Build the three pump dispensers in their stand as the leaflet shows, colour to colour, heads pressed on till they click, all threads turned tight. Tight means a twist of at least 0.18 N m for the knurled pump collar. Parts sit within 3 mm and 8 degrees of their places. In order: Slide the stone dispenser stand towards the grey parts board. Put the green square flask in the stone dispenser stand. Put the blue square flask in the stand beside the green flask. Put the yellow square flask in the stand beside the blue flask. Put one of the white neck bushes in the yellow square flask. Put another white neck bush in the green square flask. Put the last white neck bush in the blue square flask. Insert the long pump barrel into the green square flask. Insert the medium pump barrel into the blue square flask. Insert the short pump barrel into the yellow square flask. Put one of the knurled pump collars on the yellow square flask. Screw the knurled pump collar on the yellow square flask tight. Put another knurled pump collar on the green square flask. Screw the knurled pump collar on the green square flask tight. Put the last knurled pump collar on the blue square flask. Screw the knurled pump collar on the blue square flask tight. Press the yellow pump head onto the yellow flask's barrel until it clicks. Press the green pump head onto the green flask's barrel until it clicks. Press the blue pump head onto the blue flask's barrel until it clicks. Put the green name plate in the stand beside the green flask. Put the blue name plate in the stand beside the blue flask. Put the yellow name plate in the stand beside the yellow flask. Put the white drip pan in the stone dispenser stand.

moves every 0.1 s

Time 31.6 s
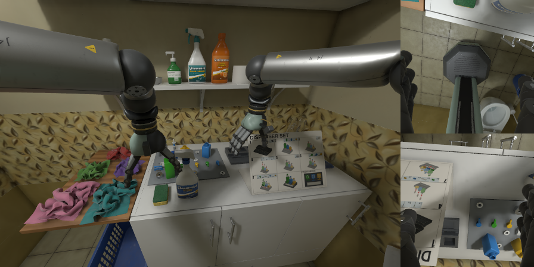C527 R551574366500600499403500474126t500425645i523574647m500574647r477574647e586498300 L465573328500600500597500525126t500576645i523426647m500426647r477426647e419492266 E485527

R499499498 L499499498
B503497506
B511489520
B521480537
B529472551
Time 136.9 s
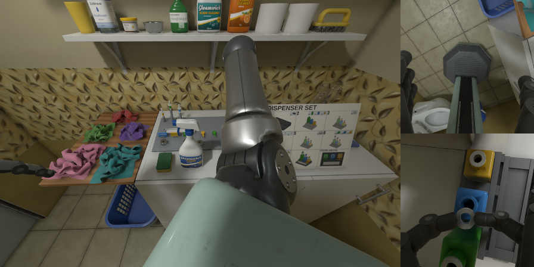C542 R576602419528587459405517472018t500480630i523584643m500515630r477584643e530523363 L402568275500600499550500587126t500576645i523426647m500426647r477426647e414486199 E439542

R502500493
R502500493
R502501493
R502501493
R502501494
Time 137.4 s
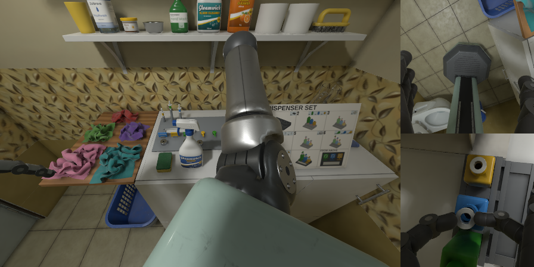C542 R577603416527587459405517472018t500480630i523584643m500515630r477584643e529521362 L402568275500600499550500587126t500576645i523426647m500426647r477426647e414486199 E439542

R502501496
R502501497
R501501498
R501501498
hold
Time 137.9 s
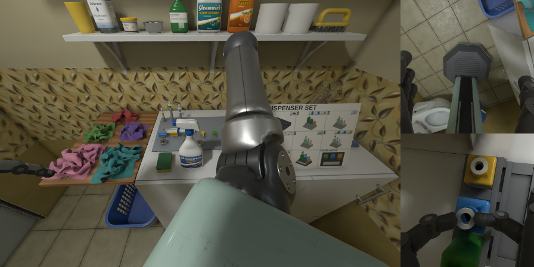C542 R578605416528587459405517472018t500480630i523584643m500515630r477584643e530521362 L402568275500600499550500587126t500576645i523426647m500426647r477426647e414486199 E439542

R501501498
hold
R500499498
hold
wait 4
R499499498
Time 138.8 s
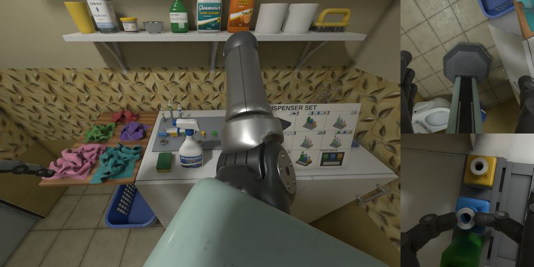C542 R578605416528587459405517472018t500480629i523584643m500515630r477584643e530521362 L402568275500600499550500587126t500576645i523426647m500426647r477426647e414486199 E439542

R498499498
R498499498
R498499498
R499500498500500502500
R501501498500500503500
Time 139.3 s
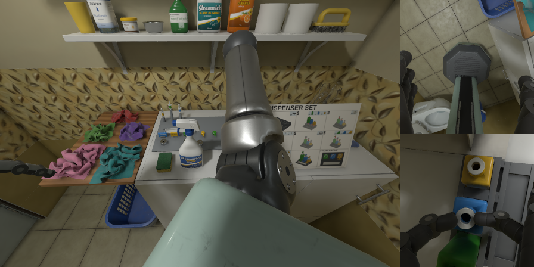C542 R577605415527587459405516472018t500480630i523584643m500515630r477584643e530520362 L402568275500600499550500587126t500576645i523426647m500426647r477426647e414486199 E439542

R502501498499500504500
R502501499499500504500
R502501500499500505500
R501501499498500505500
R501500498499500503500
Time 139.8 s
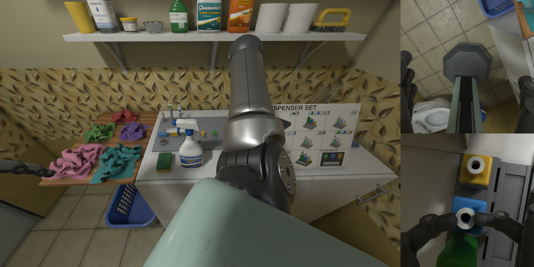C542 R577606416520588457404508472018t500480630i523584643m500515630r477584643e534523363 L402568275500600499550500587126t500576645i523426647m500426647r477426647e414486199 E439542

hold
hold
Rt500503499i500502499m500496499r500502499
Rt500499500i500501500m500499500r500501500
Rm500501500
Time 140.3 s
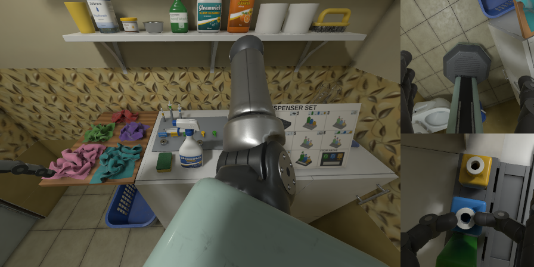C542 R577606416519588456404506472018t500479630i523584643m500515631r477584643e535523363 L402568275500600499550500587126t500576645i523426647m500426647r477426647e414486199 E439542

hold
Rt500498500i500501499m500502500r500501499
Rt500496500i500509494m500506500r500509494
Ri500511493m500507500r500511493
Ri500511492r500511492
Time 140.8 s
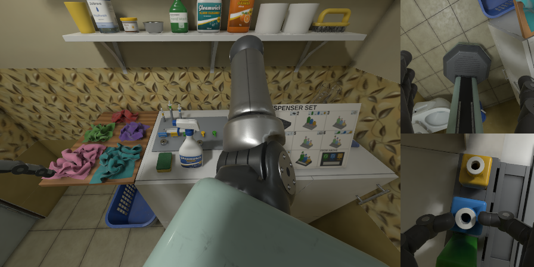C542 R577606415519588456404507472027t500476629i523593637m500521631r477593637e535523363 L402568275500600499550500587126t500576645i523426647m500426647r477426647e414486199 E439542

Rt500499499i500507494r500507494
hold
Ri500505496r500505496
Ri500504497r500504497
Ri500505496r500505496
Ri500504497r500504497
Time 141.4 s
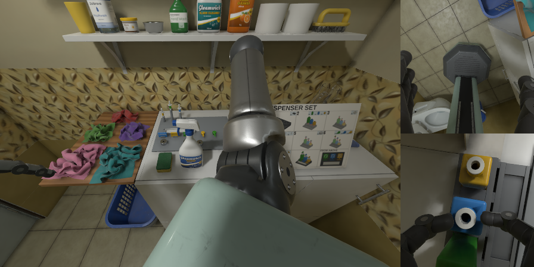C542 R577606416519588456404507472029t500475628i523598634m500523631r477598634e535523363 L402568275500600499550500587126t500576645i523426647m500426647r477426647e414486199 E439542

Ri500504496r500504496
R499496495500498499500i500504496r500504496
R496490490499495498500
R492486483499492497500
R490485477499488496500
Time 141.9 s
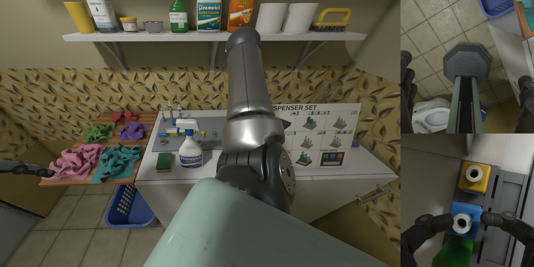C542 R576603412524587457407509465030t500475628i523602629m500523631r477602629e529517360 L402568275500600499550501587126t500576645i523426647m500426647r477426647e414486199 E439542

R488486473499486495500
R488487473499486494500
R490490477499489495500
R493493484499492496500
R496496490499495498500
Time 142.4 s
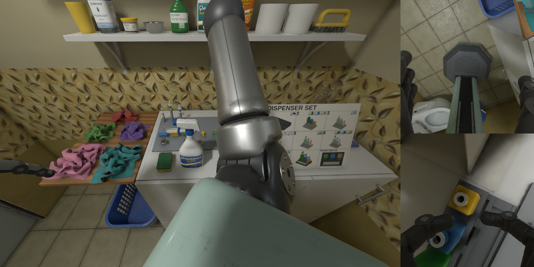C542 R571598400541583463418516445030t500475628i523603629m500523631r477603629e513503352 L402568275500600499550500587126t500576645i523426647m500426647r477426647e414486199 E439542

hold
hold
R501498499500500500500
hold
R500499498t500499503m500502502
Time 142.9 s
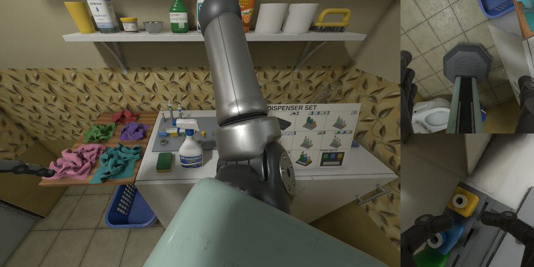C542 R570597399542583463419516443030t500475629i523603629m500523631r477603629e512502351 L402568275500600499550500587126t500576645i523426647m500426647r477426647e414486199 E439542

Rt500489511m500513511
Rt500471518m500531517
Rt500459514m500539513
Rt500460506m500533505
Rt500474500m500522500
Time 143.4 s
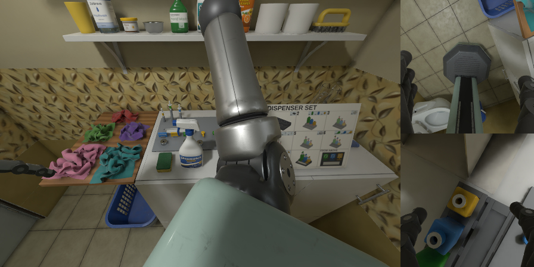C542 R570597399542583463419516443116t500432647i523603629m500566648r477603629e512502351 L402568275500600499550500587126t500576645i523426647m500426647r477426647e414486199 E439542

Rt500487498m500512499
Rm500505499
hold
R497497498501498501500t500502500m500497500e502497498
R491495496501494502500t500506500m500494500e509489493
R483491494502489503500t500509500m500491500e518481488
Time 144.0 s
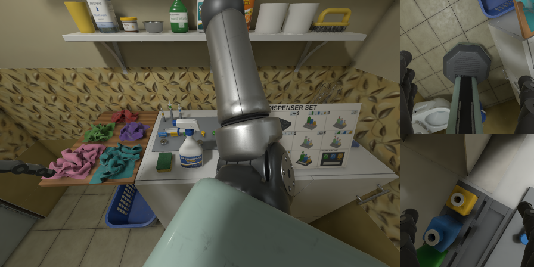C542 R568597399543584465421515440125t500428646i523603629m500570647r477603629e514500349 L402567275500600499550501587126t500576645i523426647m500426647r477426647e414486199 E439542

R478488491502485505500t500510499m500490499e526476483
R475486490502483506500t500509499m500490499e530477481
R474487490502483506500t500507499m500490499e531481482
R474487490502483505500t500506500m500490500e530485483
R474487491502483505500t500506499m500489500e528488483
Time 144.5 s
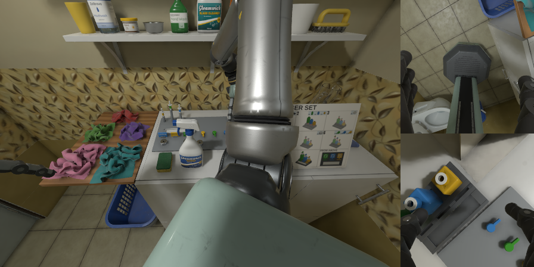C542 R555591395541589482442511419096t500440645i523603629m500554646r477603629e531487339 L402568275500600499550500587126t500576645i523426647m500426647r477426647e414486199 E439542

R474487491502484506500t500507500m500488501e526491484
R474487491502484506500t500508499m500488500e526493485
R474488492503483505500t500508500m500488500e525496488
R474490493503483505500t500509500m500488500e523500492
R473492495503482504500t500509500m500489500e521504497
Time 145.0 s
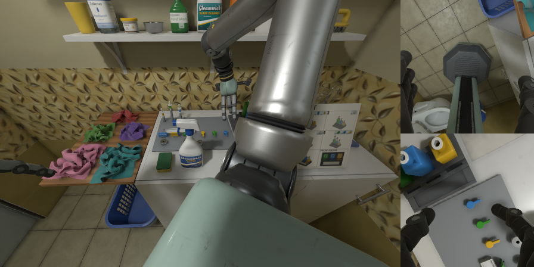C542 R540585392535594500470511405069t500450645i523603629m500537647r477603629e546484330 L402568275500600499550500587126t500576645i523426647m500426647r477426647e414486199 E439542

R472494498503482502500t500509500m500488500e517508503
R472495501504482500500t500509500m500488500e509508506
R472497503504483499500t500509500m500493500e504508509
R471498503504483499500t500510500m500495500e499507510
R471499504505483498500t500511500m500496500e493503507
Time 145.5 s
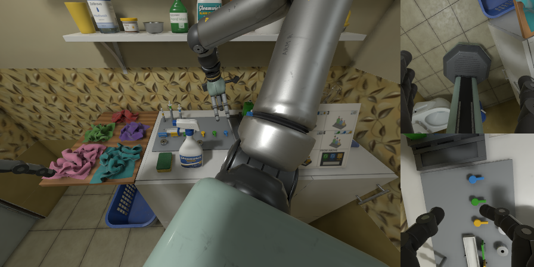C542 R526583393532593515499516401044t500461645i523603629m500523647r477603629e551487333 L402568275500600499550501587126t500576645i523426647m500426647r477426647e414486199 E439542

R472499504505483498500t500512500m500497500
R472499504505482498500t500512500e493504508
R472499504505482498500t500503499i500499501m500494498r500499501e496507511
R473500505505483498500t500510497i500496503m500482494r500496503
R473499505505483498500t500502500i500500501m500501500r500500501
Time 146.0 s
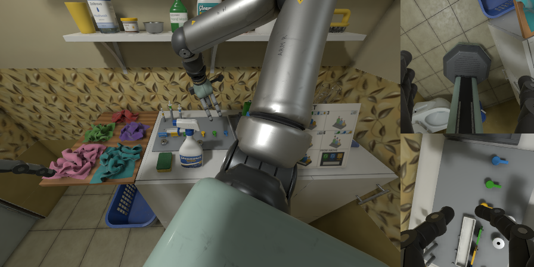C542 R510583397528590534533524409025t500474645i523602629m500517646r477602629e547488336 L402568275500600499550500587126t500576645i523426647m500426647r477426647e414486199 E439542

R472499504505483499500t500504500m500499500
R472498505505482498500t500501501m500510503e495507510
R473498506505483497500t500501501e493509512
R474499508506484496500
R474500510507484495500
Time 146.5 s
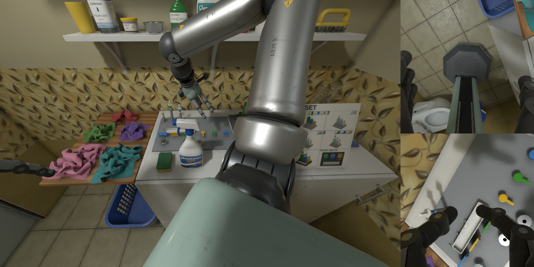C542 R494583401519585549561529427023t500478645i523602629m500519646r477602629e541490339 L402568275500600499550500587126t500576645i523426647m500426647r477426647e414486199 E439542

R474499511507484493500e481506512
R475499512507485492500e479508513
R476500514507486491500e477507511
R477499515508487491500e477509511
R477499515509487491500e476507508
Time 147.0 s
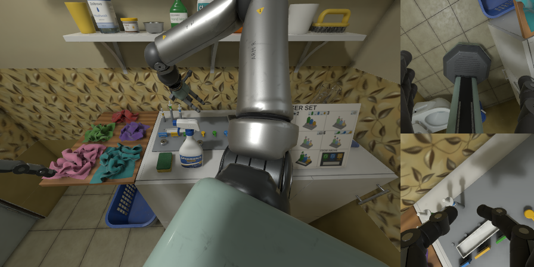C542 R479583410514574566585524454024t500479645i523602629m500520647r477602629e530493345 L403568275500600499550500587126t500576645i523426647m500426647r477426647e414486199 E439542

R477499514509487491500e478509509
R477498514508486490500e480511509
R478499515508487490500e481510508
R477499515508487491500e483512509
R477499514508487491500e486513510
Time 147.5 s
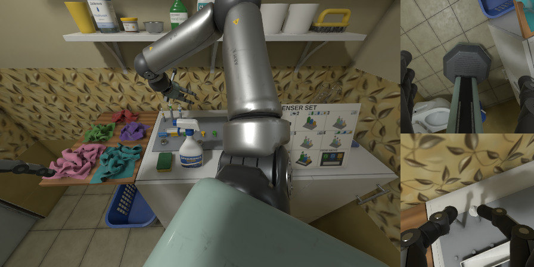C542 R466583420509561579597512480024t500479645i523602629m500520647r477602629e520498349 L403568275500600499550500587126t500576645i523426647m500426647r477426647e415486199 E439542

R478501514508487491500e489516511
R478502514508486491500e490516510
R483507512507489493500e492518511
R491515506504494496500e493518511
R497516501502497499500e494513508
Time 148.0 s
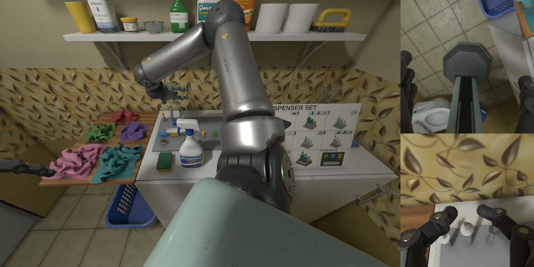C542 R456587427500551586600498501024t500479645i523602629m500520647r477602629e515507355 L403567275500600499550500587126t500576645i523426647m500426647r477426647e415486199 E439542

R499507499e496506503
Re497502501
hold
hold
R500506497
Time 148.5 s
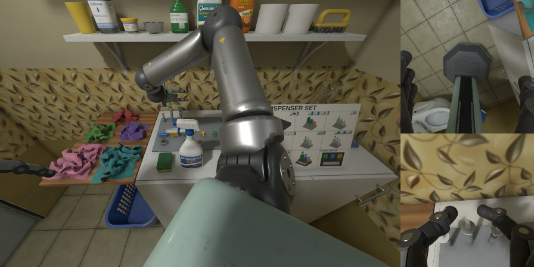C542 R455590427499550587600499502024t500479645i523602629m500520647r477602629e515508356 L403568275500600499550500587126t500576645i523426647m500426647r477426647e414486199 E439542

R500513496
R500515497
R500514498
R500513498
R501511498
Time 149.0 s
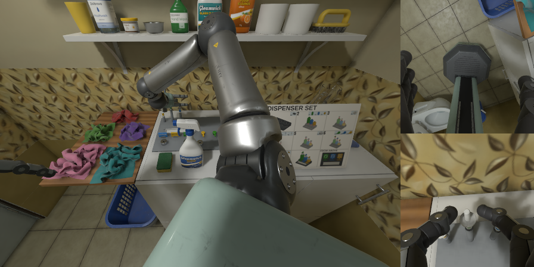C542 R455598426499550586600499502024t500479645i523602629m500520647r477602629e511511357 L403568275500600499550500587126t500576645i523426647m500426647r477426647e414486199 E439542

R501506498
hold
hold
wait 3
R500498500
hold
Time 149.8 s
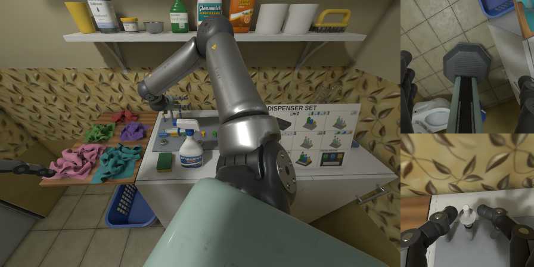C542 R455600427499550586600499502024t500479645i523602629m500520647r477602629e510512357 L403568275500600499550500587126t500576645i523426647m500426647r477426647e414486199 E439542

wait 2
Rt500504500m500497500
Rt500506500m500495500
Rm500495500
Rt500506500m500495500
Rt500506500m500495500
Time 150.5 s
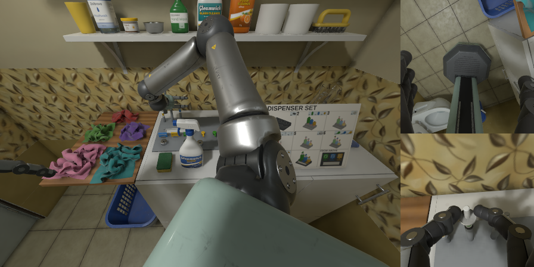C542 R455600427499550586600499502013t500484645i523602629m500515647r477602629e510512357 L403568275500600499550500587126t500576645i523426647m500426647r477426647e414486199 E439542

Rt500506500m500495500
Rt500506500m500495500
Rt500506500m500495500
Rt500504498m500494497
Rt500509495i500495504m500484492r500495504
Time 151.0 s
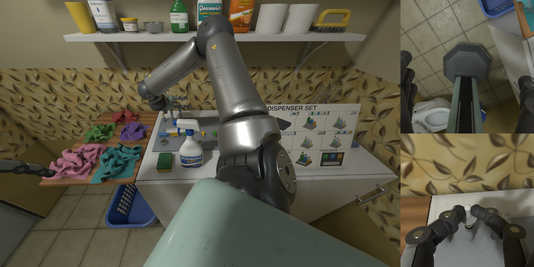C542 R455600427499550586600499502004t500489646i523602629m500511647r477602629e510512357 L403568275500600499550500587126t500576645i523426647m500426647r477426647e414486199 E439542

Rt500515491i500494505m500476486r500494505
Rt500516491i500494505m500476486r500494505
R501492498t500516492i500494505m500476487r500494505
R501481498i500494505r500494505
R500471498i500493505r500493505
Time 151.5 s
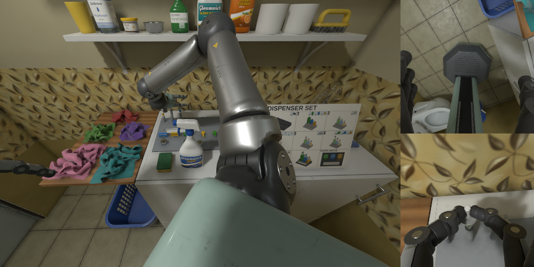C542 R455596427499550586600499502002t500490644i523594636m500510646r477594636e512510356 L403568275500600499550501587126t500576645i523426647m500426647r477426647e415486199 E439542

R500466499i500494504r500494504
R500465499e510490495
R500465499i500496502r500496502
R498468493499500500500i500496502r500496502
R494472481497500500500i500496502r500496502
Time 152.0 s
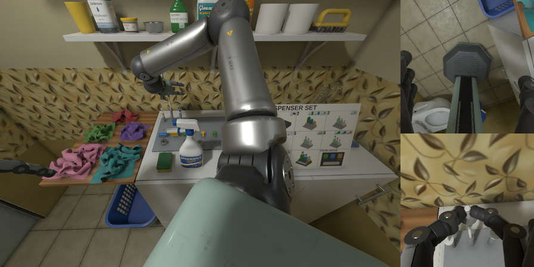C542 R454578426499551586600499502002t500490644i523586642m500510646r477586642e518503353 L403568275500600499550501587126t500576645i523426647m500426647r477426647e414486199 E439542

R491477467494500501500i500495502r500495502
R490483455492500502500
R504492457492501501500i500495502r500495502
R526502468494504500500e514488491
R544509481497506500500e521491493
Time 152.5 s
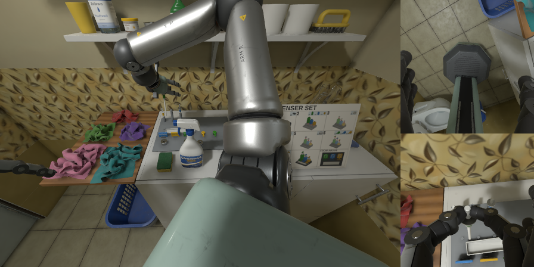C542 R456572407499561579600501500002t500490644i523579644m500510646r477579644e522496347 L403568275500600499550500587126t500576645i523426647m500426647r477426647e415486200 E439542

R552512490498507500500e523491492
R554514495499508499500e523494494
R552513496500508499500e520493492
R552513495500508499500e522497494
R553512495500508499500e525501496
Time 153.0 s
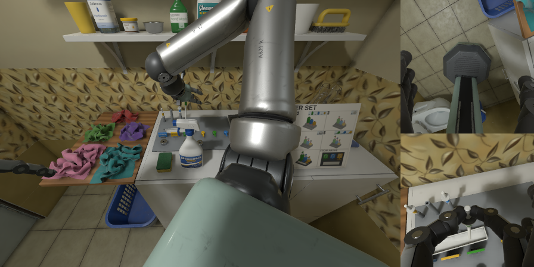C542 R485580404510562578599500486002t500490644i523579644m500510646r477579644e536492343 L403568275500600499550500587126t500576645i523426647m500426647r477426647e414486199 E439542

R553513496499507499500e522497492
R553512497499507499500e521496490
R553508498500508498500e526502493
R553503500501508498500e532505493
R552496505502507499500e535503487
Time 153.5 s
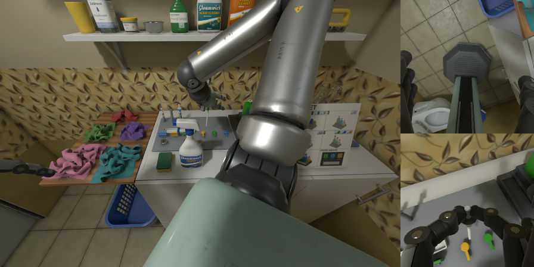C542 R514585403522562576596498473002t500490644i523579644m500510646r477579644e552493338 L402568275500600499550500587126t500576645i523426647m500426647r477426647e414486199 E439542

R552488510502506499500e535501481
R549482513502506498500e536504480
R546476516503506498500e532505479
R544474517504505498500
R544473518504505498500
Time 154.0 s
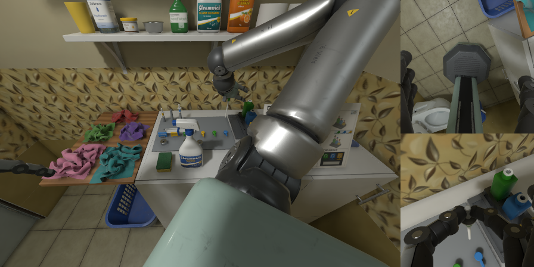C542 R538577410531558575593498464002t500490644i523579644m500510646r477579644e571494326 L402567275500600499550500587126t500576645i523426647m500426647r477426647e414486199 E439542

R543473518504505499500e527512484
R544474518503505499500e527515487
R545475518503505499500e523515489
R544474518504505498500e520516491
R537482517503505498500e513513496
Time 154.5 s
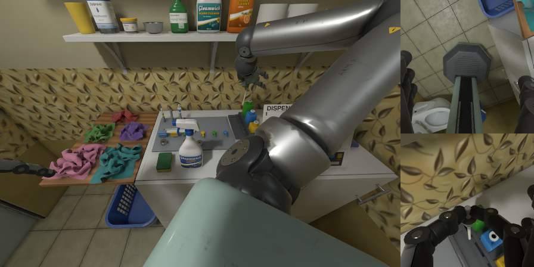C542 R565562422540552576589498454002t500490644i523579644m500510646r477579644e585501317 L402568275500600499550500587126t500576645i523426647m500426647r477426647e414486199 E439542

R526495516502503499500
R514502512
R505501505
R501499500
hold
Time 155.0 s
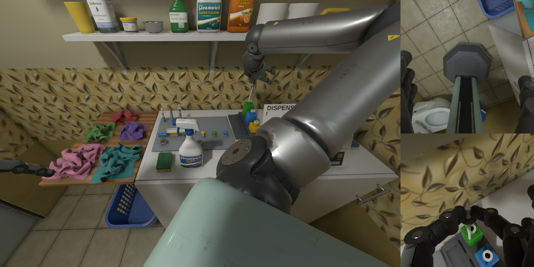C542 R573561428542550575588498452002t500490644i523579644m500510646r477579644e587504317 L402567275500600499550501587126t500576645i523426647m500426647r477426647e414486199 E439542

hold
R501499499
R502500501
R503501503
R503501503
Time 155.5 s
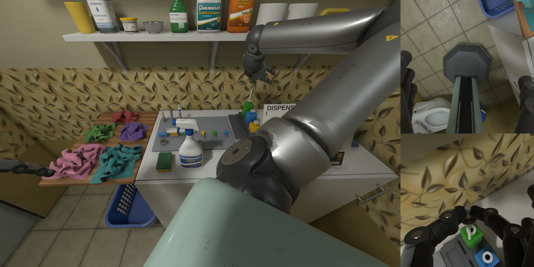C542 R573561429542550575588498452002t500490644i523579644m500510646r477579644e587504318 L402567275500600499550500587126t500576645i523426647m500426647r477426647e414486199 E439542

R503500503
R504499502500500499500
R504499502
R503500503
R503500503
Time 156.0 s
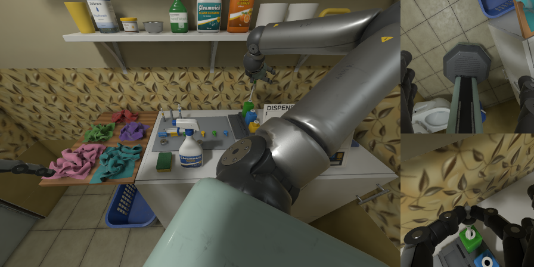C542 R575562431543550575588497452002t500490644i523579644m500510646r477579644e586505319 L402567275500600499550500587126t500576645i523426647m500426647r477426647e414486199 E439542

R504500503
R504500503
R503500502500500499500
R502501501
R501501499
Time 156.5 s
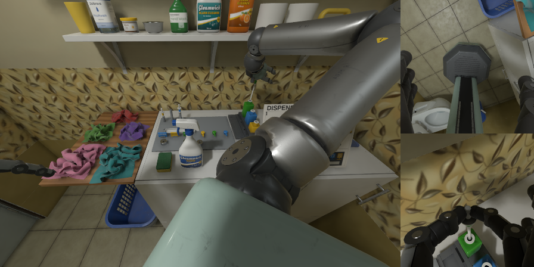C542 R576563433543550575588496452002t500490644i523579644m500510646r477579644e586505320 L402567275500600499550500587126t500576645i523426647m500426647r477426647e414486199 E439542

R500501498
R500501498
R500501499
R500501499
R500501498
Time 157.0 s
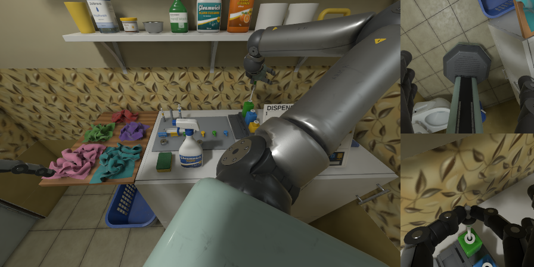C542 R576564433543550575588496452002t500490644i523579644m500510646r477579644e586506321 L402567275500600499550500587126t500576645i523426647m500426647r477426647e414486199 E439542

R500502498
hold
R501501498
R501501498
R501501498
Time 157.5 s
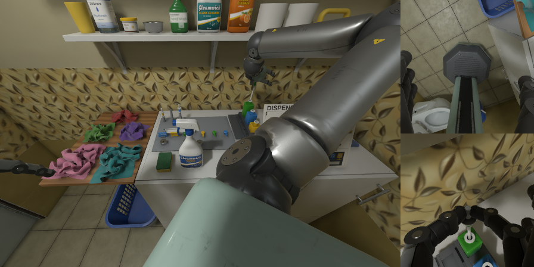C542 R576565433543550575588496452002t500490644i523579644m500510646r477579644e586506321 L402567275500600499550500587126t500576645i523426647m500426647r477426647e414486199 E439542

R500501498
hold
R501499499
R501499499
hold
hold
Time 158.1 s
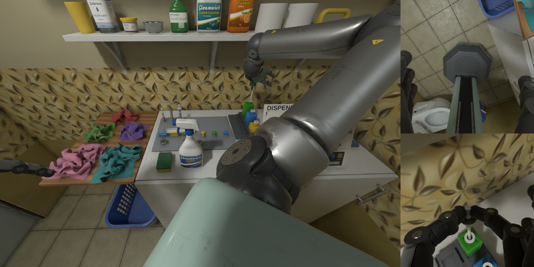C542 R576566433543550575588496452002t500490644i523579644m500510646r477579644e586506321 L402567275500600499550500587126t500576645i523426647m500426647r477426647e414486199 E439542

R500510498
R500522498
R500529499
R500532499e502513511
R500532498
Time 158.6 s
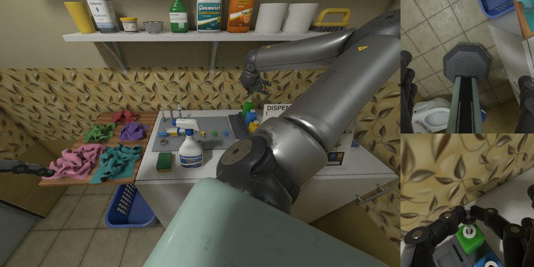C542 R576580433543550575588496452002t500490644i523579644m500510646r477579644e587510325 L402567275500600499550500587126t500576645i523426647m500426647r477426647e414486199 E439542

R500530498
R500522498
R500515498
R501512498
R500511499
